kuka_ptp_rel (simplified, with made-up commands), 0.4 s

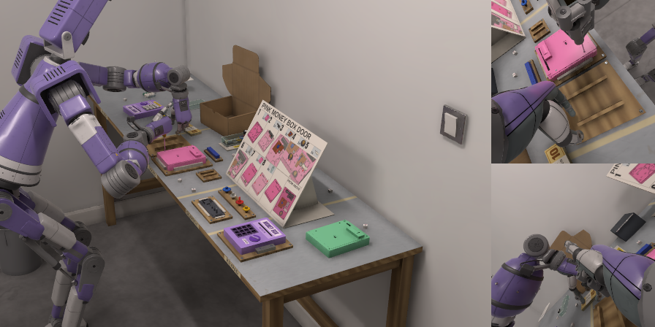R joints 50 46 -62 127 124 32 -1, 450 15 162, 30 95 3, 95 -30 9, 0, tips 66 95 80, 23 44 59, 6 42 50, -12 41 47. L joints 95 19 -62 81 63 -101 -32, 530 81 68, -5 57 -82, -8 82 57, 18, tips 15 -24 124, 15 -70 125, 7 -43 74, -10 -40 66. Torso joints 374. Base. Camera -324 -2287 1122, 40 81 -44, 90 -44 0

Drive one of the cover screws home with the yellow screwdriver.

R: PTP_REL {A1 -3.41, A2 -8.65, A3 -0.44, A4 0.25, A5 -0.37, A6 18.63, A7 -10.55}
L: PTP_REL {A1 0.01, A2 0.02, A3 0.02, A4 0.06, A5 0.01, A6 -0.03, A7 0.03}
L: GRIP(18.0)
